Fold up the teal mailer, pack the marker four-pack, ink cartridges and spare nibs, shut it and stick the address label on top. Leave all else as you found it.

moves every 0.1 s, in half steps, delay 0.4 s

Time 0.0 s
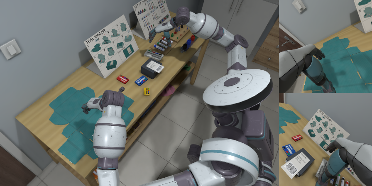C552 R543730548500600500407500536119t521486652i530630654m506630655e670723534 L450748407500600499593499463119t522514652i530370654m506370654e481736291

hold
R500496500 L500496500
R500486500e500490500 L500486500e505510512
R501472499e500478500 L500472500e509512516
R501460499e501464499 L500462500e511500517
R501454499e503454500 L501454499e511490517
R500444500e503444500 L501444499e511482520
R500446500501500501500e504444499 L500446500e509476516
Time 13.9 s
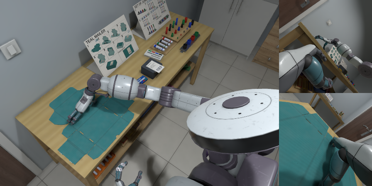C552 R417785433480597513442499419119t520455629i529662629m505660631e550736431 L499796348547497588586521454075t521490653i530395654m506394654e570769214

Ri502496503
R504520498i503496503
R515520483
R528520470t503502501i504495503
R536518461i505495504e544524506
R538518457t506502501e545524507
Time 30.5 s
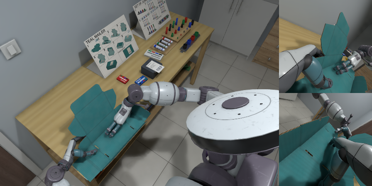C552 R476785414479597512445498417119t521455630i530660630m506660631e609746441 L440775375580539545548501413077t521490653i529391655m506394655e480765244

L520502510516474519500i502506500
L520502510516474519500
L519502511515476518500i502502501
Ri503483510 L515506509511480516500
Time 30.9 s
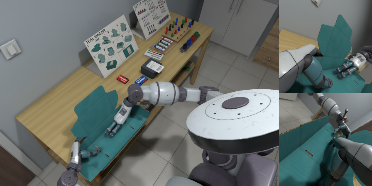C552 R476785414479597512445499417119t521455630i531660630m506660631e609746441 L443775378564544563563517424075t521490653i529395654m506394655e494771237

Rt505509506 L509516508507486511500i500499500
L504530505i500499500
L497540501501498503500i500498500
Ri503483510 L496546500i500498500
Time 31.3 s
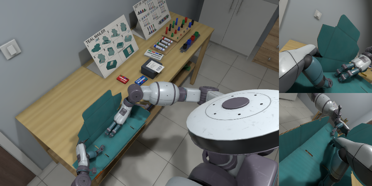C552 R476785414479597512445498417119t521455630i531660630m506660631e609746441 L446774379545544578572533439074t521490653i531398655m506394655e510776235

L497544501t492503500
L500540504t487504500i499500500
Lt485506500
Lt483508500i498502500
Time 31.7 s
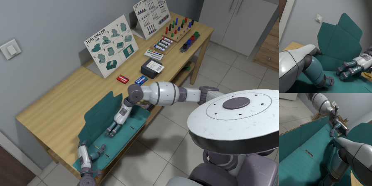C552 R476785413479597513445499417119t521456630i530660630m506660631e609745441 L446778379540543581574537444072t531487653i531395655m506394655e516778236

Ri505483510 L500534507501500498500t481509500
Rt507508505 Lt479510500
Lt477511499i498503500
R501522503 Lt475512499
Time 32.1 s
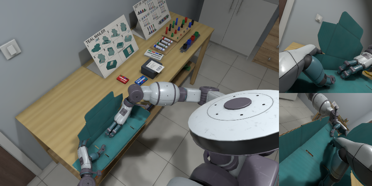C552 R476785413479597513445499417119t520456630i529660630m506660631e609746441 L446779378540544580573538443071t535485653i531393655m506394655e516778235

R501502503 Lt473513498
R506476506499502497500t502505503i502492506m500497503 Lt471514497i499503500
R517450510495504497500t499505504i499497502m500496502 Lt469514496
R536436522485510493500t497512508i497496502m500493504 Lt467514496
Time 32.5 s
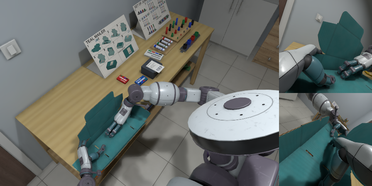C552 R476785413479597513445499417119t521456630i529660630m506660631e609746441 L446779378540544580574537443071t534485654i530393654m506394655e516778235

R563444539473518490500t499523513i498487505m500490504 Lt465514496
R584458551463524487500t499496499i500503500m500500502 Lt470512497i500502500
R592464556460526485500t499492498i500506500m500500504 Lt484505499
R587468558457526486500t499490496i500506499m500498505 Lt488500500i501504501m500502500
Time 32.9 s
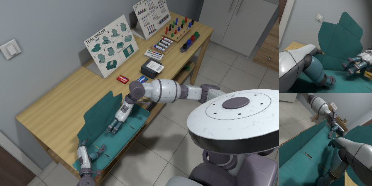C552 R481775415482598509442496419119t522466638i530650637m506656634e612742445 L446778379540544580574536443072t533487653i529394654m506394655e515778235

R577476561456528484500t500499500i500497503m500496504 Lt489498500i500505501m500503500
R561492561450532481500t500505502i500495504m500494504 Lt488500500i500504500m500502500
R542510554444534480500t500502501m500495504 Lt487503500
R524524550438538478500t500504503i500494505m500493506 Lt486504500i499501500m500499500
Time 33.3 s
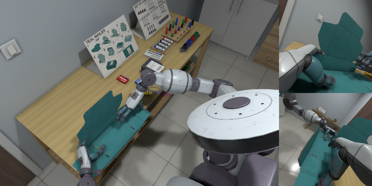C552 R497767424489599488429484431119t521467641i530651639m506654638e627736447 L446779379540544580574536443071t533486653i530395654m506394655e516778235

R513530552438540478500t500506504m500496504 Lt486505500i499500500
R507532554438540478500t500506504i500495504m500495504
R504532551438540478500t500506504i500494504m500494504 Lt485506500m500499500
R492534540440538480500t500505503i500494504m500494504 Li500501500
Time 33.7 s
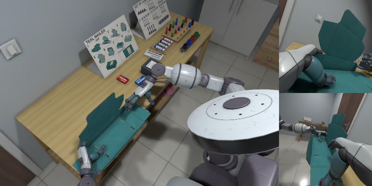C552 R510765435495586450411473462119t521470643i530645644m506646645e642732445 L446779378539545580573537443068t536485653i530397654m506396655e516778235

R474536527443538479500i500496502m500497501e493530477
R459538510446536481500t500509502i500489504m500493502e489532477
R453534492456530484500t500501501i500499501m500498501 Li499501500
R456528473471520489500t500499500
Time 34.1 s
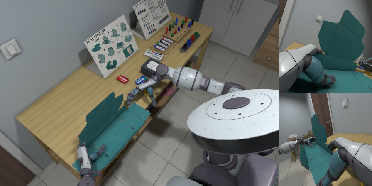C552 R510770443487558419402479500119t521478648i530638649m506639650e643738440 L446779378539545580573537443070t536485653i530395654m506395654e516778235

R461518457487510494500m500502500 Lt485506500
R477512453
R505506461
R526502465
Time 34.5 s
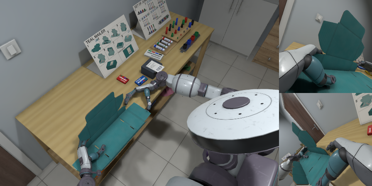C552 R502775441475532409403495525119t521482650i530635651m506635652e640745435 L446779378539545580573537443070t536485653i530395654m506395654e516778235

R533502462
R529502457e545488488
R525504452500502500500i501498500e543488487
R520504449499504502500i501497500e544492482
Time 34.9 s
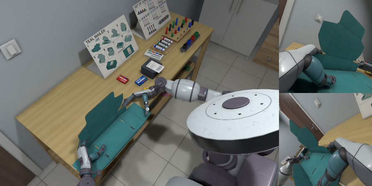C552 R502776432474531409404497527119t521481649i529637650m506636652e644746432 L446779378539545580573537443070t536486653i530395654m506395654e516778235

R515504448497508501500e542496477
R508502456498512499500
R501502468500516500500
R495502481500516500500t500503502i500499501m500497502
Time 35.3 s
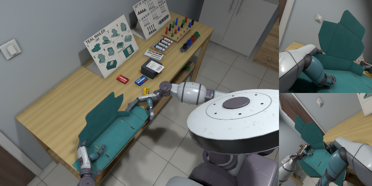C552 R508776422472531409404496528119t521481649i530636650m506636652e654743429 L446779378539545580573537443070t536485653i530395654m506395654e516778235

R491502495i500498502
R490502505t500506502m500494502
R489502510t501505502i500496503
R490502508t500506502i500495503m500495501
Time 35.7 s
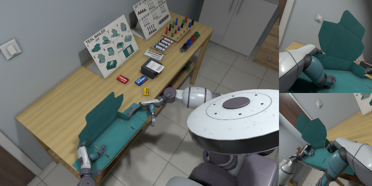C552 R509776416464531412407496537119t521481649i530635650m506636652e660742426 L446779378539545580573537443070t536485653i530395654m506395654e516778235

R491502506t500503501i500495502
R490502505t500503501i500495501m500495500
R490502505t500503501i500495501m500495500
R490504505t500506501i500498500m500495500
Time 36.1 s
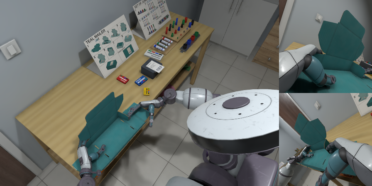C552 R508775416462531413408496539119t521487652i530631653m506629654e661743425 L446779378539545580573537443070t536485653i530395654m506395654e516778235

R491504506i500501499m500495500
R492502505i500503498
R493502503t500502499i500505498
hold
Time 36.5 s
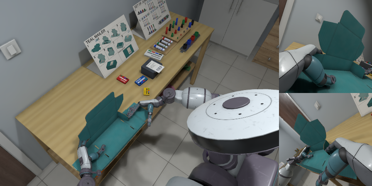C552 R506775417462531413408496539112t521490653i530621656m506624654e659743426 L446779378539545580573537443070t536485653i530395654m506395654e516778235

Rt500503500i500507498m500498500
Rt500519502i500496500m500493500
Rt501531501i500486501m500489500
Rt501523501i500490501m500490500
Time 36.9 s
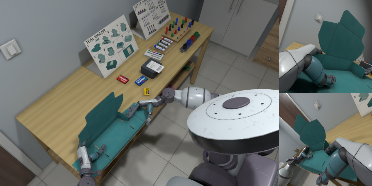C552 R505775417462531413408496539102t522496653i529618657m506620654e658744426 L446779378539545580573537443070t536485653i530395654m506395654e516778235

R495506504t500508499i501499498
Rt499497499i501506497m500495500
R493504503t499494499i501505496m500496500
Ri500502497m500495500
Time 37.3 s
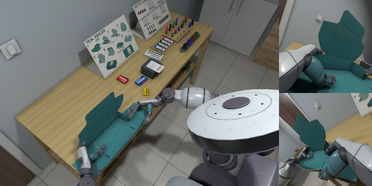C552 R505775417462531413408496539070t522518655i529605659m506611654e658744426 L446779378539545580573537443070t536485653i530395654m506395654e516778235

Rt500499499m500496500
Ri500501499m500496500
Rm500497500
R489504507500504500500i501500500m500497500
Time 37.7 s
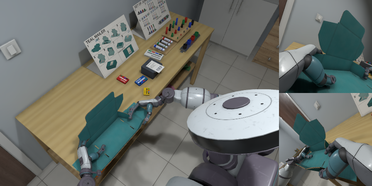C552 R505776418462531413408496539070t521515654i530606655m506604654e658744426 L446779379539545580574537443070t536485653i530395654m506395654e516778235

R480502514500510500500i500499500
R474502515498518499500i500501500
R473502514498522499500
R471504508500522500500
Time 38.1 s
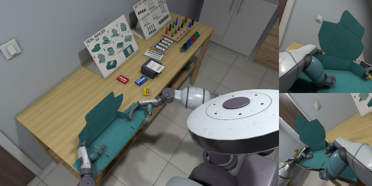C552 R504776418461531414409496540067t521515653i530605655m506600654e658744426 L446779379539545580574537443070t536485653i530394654m506395654e516778235

R471504501500520500500
R473502490500518500500t501499500i500504500m500503500
R477502481500514500500t501500500i500501500m500502500
R475502475t501497500i500502500m500506500e495490516
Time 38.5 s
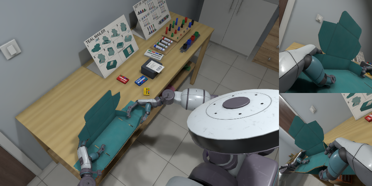C552 R499776421449531420415496552066t521514653i530603655m506599654e658745425 L445779379538545581574538444069t536484653i530394654m506395654e516778235

R475502473t501500500i500499500m500503500e486490519
R475502475t501496500i500503500m500506500e484494518
R477504476t500499501i500501500m500504501e484498514
R479504480t500498501i500503500m500506501e485498512
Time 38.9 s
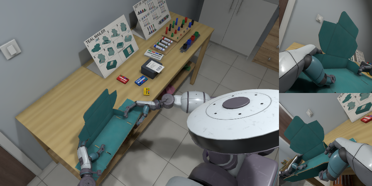C552 R495776418442531425420496560070t521512653i530604655m506601654e659745425 L445779379538545581574538444069t536483653i530394654m506395654e516778235

R481502486t500501500i499500500m500501500e487498511
R487502487t500504500i500498500m500499500e492498509
R491502485t501517499i500489499m500494499e495496509
R491502485t502531496i500480498m500489498e495496509
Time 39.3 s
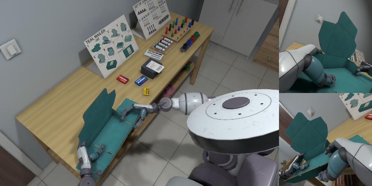C552 R491776412442531425420496560074t521509653i530605655m506604654e656744428 L445779379538545581574538444069t536483653i530393654m506395654e516778235

R486502484t503537493i500477497m500488498e489496510
R481504481t502525495i500488498m500494499e484496514
R476502478t502519496i500490498m500489499e480492521
R474504477498502499500t500506499i500497500m500491500e476490523
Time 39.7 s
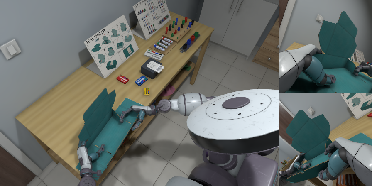C552 R489776409442531425420496560062t521517653i530598654m506601654e654743430 L445779379538544581574538444069t536483653i530393654m506395654e517778235

R473506474t499498502i500501502m500494501e475490525
R471510471t499494502m500498501e470494522
R471512466t499494502m500499501e468498518
R475510473t498497501i500501501m500499501e477512503
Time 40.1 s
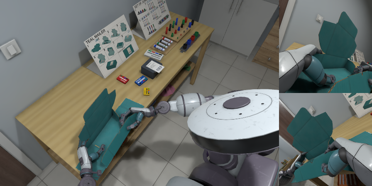C552 R486775405442532425420496560019t523542649i530578651m506585652e651740434 L445779379538544581574538444068t536483653i530393654m506395654e517778235

Rt499499501i500501501m500500501e488532481
Rt498499501i500502501
Rt498499500
R489504487e516566439
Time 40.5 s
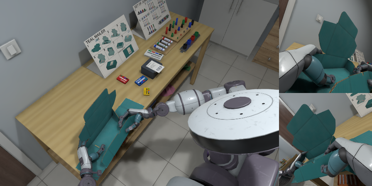C552 R484775403443534426420497560028t523534652i530581654m506582653e646731444 L446779379538544581574538445068t536483653i530393654m506395654e517778235

R503504502e535580416
R522500525t498501500i500501500e551584402
R541496551e560566406
R558496571t499501500e560536424
